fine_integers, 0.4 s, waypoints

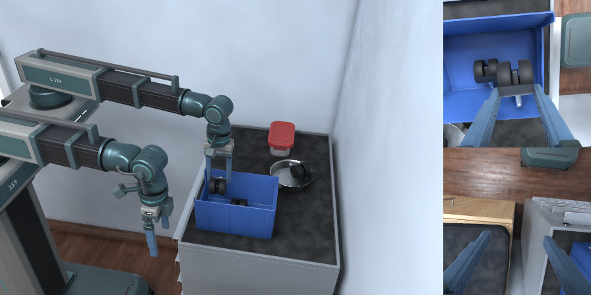R 562 -238 130, 0 0 -100, 0 100 0, 80. L 662 21 130, -1 0 -100, -100 -2 1, 47. Camera 842 -841 870, -16 80 -58, 98 19 0
56164,-23800,12973,2,-31395,-7,8000,66178,2103,12968,22367,-22033,-87,4694

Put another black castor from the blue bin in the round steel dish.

56164,-23835,13215,1,-31406,-1,8000,66183,2049,13224,22371,-22035,-86,3699
